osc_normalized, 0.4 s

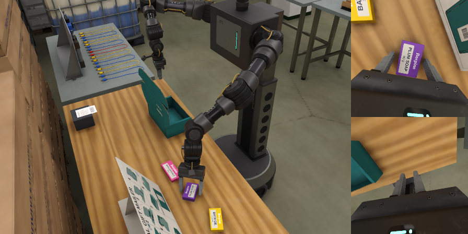R 437 -277 145, 0 -1 -100, -21 -98 1, 21. L 667 492 19, 23 25 -94, 71 -70 -1, 76. Base. Camera 1062 1253 1117, -33 -71 -62, -88 47 -7

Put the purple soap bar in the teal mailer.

[0.000, 0.000, 0.000, 0.000, 0.000, 0.000, 0.61, -0.002, 0.005, -0.009, 0.000, 0.000, 0.000, 0.10, 0.000, 0.000, 0.000]
